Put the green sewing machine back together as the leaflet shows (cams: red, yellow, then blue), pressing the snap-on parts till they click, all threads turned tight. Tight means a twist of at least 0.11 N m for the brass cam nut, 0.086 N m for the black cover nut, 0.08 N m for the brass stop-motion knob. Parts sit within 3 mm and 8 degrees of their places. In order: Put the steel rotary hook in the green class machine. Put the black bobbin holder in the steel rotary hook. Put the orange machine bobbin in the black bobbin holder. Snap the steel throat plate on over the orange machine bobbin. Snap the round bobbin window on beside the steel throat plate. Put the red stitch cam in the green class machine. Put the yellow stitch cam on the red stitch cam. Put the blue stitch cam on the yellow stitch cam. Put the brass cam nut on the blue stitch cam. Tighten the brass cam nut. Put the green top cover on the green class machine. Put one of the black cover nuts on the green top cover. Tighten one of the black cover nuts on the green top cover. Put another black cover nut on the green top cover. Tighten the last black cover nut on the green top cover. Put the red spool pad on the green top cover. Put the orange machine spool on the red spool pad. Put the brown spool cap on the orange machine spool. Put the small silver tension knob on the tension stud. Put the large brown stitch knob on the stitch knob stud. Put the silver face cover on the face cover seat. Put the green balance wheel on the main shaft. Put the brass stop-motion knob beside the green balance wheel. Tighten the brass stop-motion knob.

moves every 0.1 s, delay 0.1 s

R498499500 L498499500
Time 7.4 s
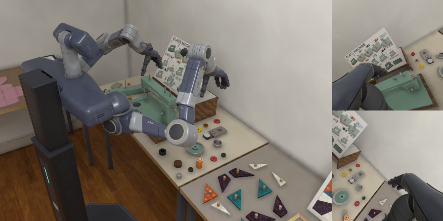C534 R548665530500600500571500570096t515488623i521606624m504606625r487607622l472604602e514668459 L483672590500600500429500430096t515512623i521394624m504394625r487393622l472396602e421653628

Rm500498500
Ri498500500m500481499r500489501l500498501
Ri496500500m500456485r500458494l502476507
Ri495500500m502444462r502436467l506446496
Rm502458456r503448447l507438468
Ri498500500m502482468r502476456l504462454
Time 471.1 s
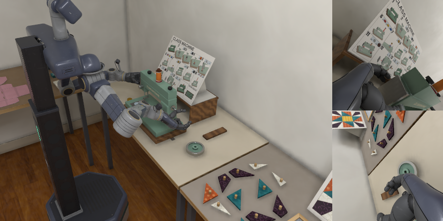C534 R527733577584501554538571440050t515514624i523580625m507580626r490540566l479539559e461687499 L464731671555500416416498445063t515492625i524415626m506414626r490459561l478460556e345739664

Lr500500502
Lr500500502
Lr500500502l501500501
Lr500500502
hold
Lr500501501l500501501
Rt500494501i500508499m500503499r500500501 Lr500501501
Rt499477500i500525496m499517498r499502515l500499505
Rt500461491i499536490m499532493r496523541l499506529
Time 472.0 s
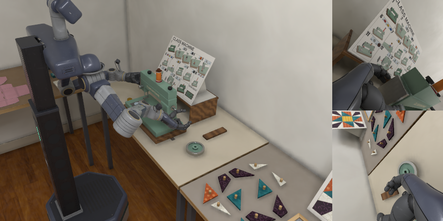C534 R527733577584501554538571440052t515513624i523581625m507580625r490540566l479539559e461687499 L464731671555500416416498445062t515492625i524415626m506415626r490460565l478461560e345739664

Rt500459484i498540483m498539488r494563545l494539545
Rt500471483i498527485m498533486r497585522l491580524
Rt501486489r499564500l491576499
Rm499510493r503529491l495546482
Rt501498498m500504497r502512494l500513489
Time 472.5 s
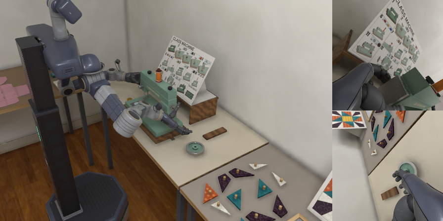C534 R527733577584501554538571440096t515465608i521629607m504627610r486623609l470615594e461687499 L464731671555500416416498445062t515492625i524415626m506415626r490460566l478461560e345739664

Rt500503503i500496504m500496504r501500502l502497503 L498500501
R499499499501501501500t500512509i500488510m500488510r500491508l502490509 L497500503
R499498499502503503500m500488510r500488509 L494499507
R500498498502505506500t500511507i500488509m500488508r500489508l501495504 L490496514
R500498497503507509500t500506504i500495504m500494504r500496503 L486492522e493495513
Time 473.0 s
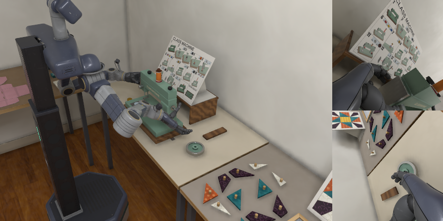C534 R527733577585502552535572441096t515473614i521620615m504620617r487619614l472612596e461687499 L463731672555500416416498445062t515492625i524415626m506415626r490460566l478461560e345739664

R500498496505510511500i500495503m500496502r500497502 L483485528e491492519
R500498496506511512500t500502502i500499501m499500500 L480477530e490490521
R501499496506511512500t500502501i500493503m500496501 L480469530e490488522
R501500496507512512500t500495497i500499500m500500501 L481464528e490486524
R501501496507512511500t500501500i500499500m501500500 L481462527e490484525
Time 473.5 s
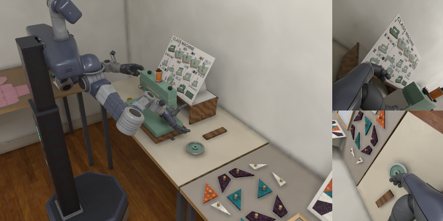C534 R528733574592518535505583445096t515480619i521611621m504612621r487614617l472611597e465686502 L453719689555500416416498445062t515492625i524415626m506415626r490460566l478461560e339733676

R502501496508512511500t500513504i500495502m500497501 L481462527e491484524
R502501496509513510500t500502501i500501500m500501500 L483465523e492484521
R501502497509513509500t500505502i500498501m500498501 L485471519e494486518
R501503497509512509500t500494498i500504498m500502499 L489479514e496490512
R502503497509512509500 L493487509
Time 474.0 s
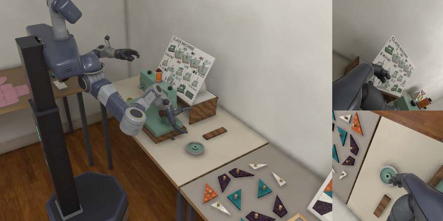C534 R529735571593531519479589459096t515484620i521610621m504612622r487614617l472611597e466689504 L445702701554500416416498446062t515492625i524415626m506415626r490460566l478461560e335726685

R502503497510513508500 L496494503
R501504498510513507500 L498498501
R501504498511513507500 L499499500
R502504498511513507500
R502504498510513506500
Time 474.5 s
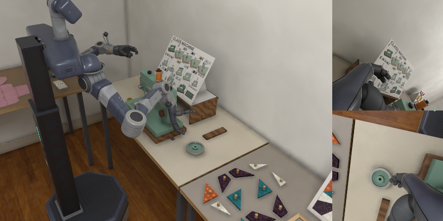C534 R530738570590543503457589485096t515481619i521612620m504613621r487614617l472611597e466693506 L444699703555500416416498445062t515492625i524415626m506415626r490460566l478461560e334724687

R502504498510513506500
R502504498511513506500
R502504498511513506500
R501504498511513505500
R501505499512513505500
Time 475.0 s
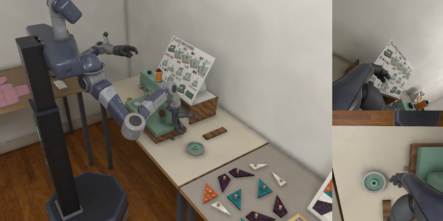C534 R532741568583555491447583515096t515481619i521612620m504613621r487614617l472611597e465699509 L444699703555500416416498445062t515492625i524415626m506415626r490460566l478461560e334724687

R502505498512513505500
R502504498511513505500
R502504498511513505500
R502505498511514505500
R502504498511514504500
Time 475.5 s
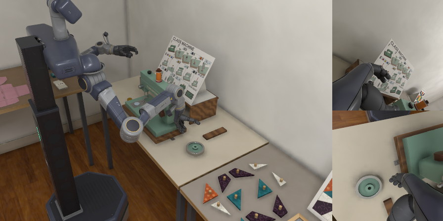C534 R533744568574566484447571546096t515481619i521612620m504613621r487614617l472611597e463704510 L444699703555500416416498445062t515492625i524415626m506415626r490460566l478461560e334724687

R502504498511513504500
R502505498511513505500
R502505498511513505500
R503505497511513505500
R503505497511514505500
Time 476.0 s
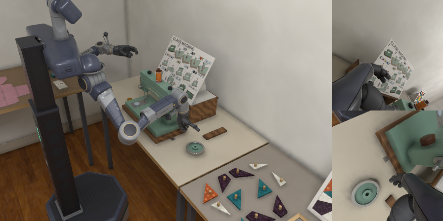C534 R534747567562576481456553572096t515481619i521612620m504613621r487614617l472611597e460710512 L444699703555500416416498445062t515492625i524415626m506415626r490460566l478461560e334724687

R502505498511514506500
R502505497510513506500
R503505497510513506500
R503505497510513506500
R503505497510513507500
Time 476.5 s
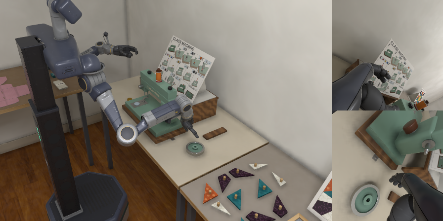C534 R536751565546587484475530592096t515481619i521612620m504613621r487614617l472611597e457715514 L444699703555500416416498445062t515492625i524415626m506415626r490460566l478461560e334724687

R503505496510513507500e499502502
R503506497509513508500e500501502
R503506496509513509500e501502503
R502507497509513510500
R503507496508512510500
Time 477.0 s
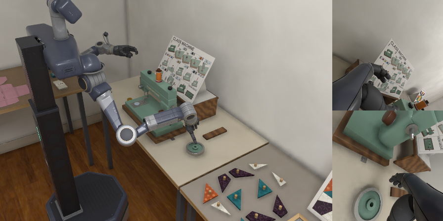C534 R537755564528595491496510599096t515481619i521612620m504613621r487614617l472611597e457716516 L444699703555500416416498445062t515492625i524415626m506415626r490460566l478461560e334724687

R503507496507512511500
R504506496507511511500
R504506497506509511500
R504505498504508510500
R503503499502506507500
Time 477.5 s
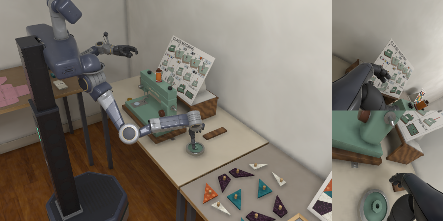C534 R538759562508600499515499599096t515481619i521612620m504613621r487614617l472611597e460715518 L444699703555500416416498445062t515492625i524415626m506415626r490460566l478461560e334724687

R502502499501503504500
R500501499501502502500
hold
hold
R499504500
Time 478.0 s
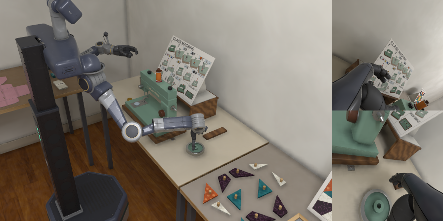C534 R539760562500600502521498598096t515481619i521612620m504613621r487614617l472611597e462714519 L444699703555500416416498445062t515492625i524415626m506415626r490460566l478461560e334724687

R499510499
R498516499
R498521499
R499520500
R499517500
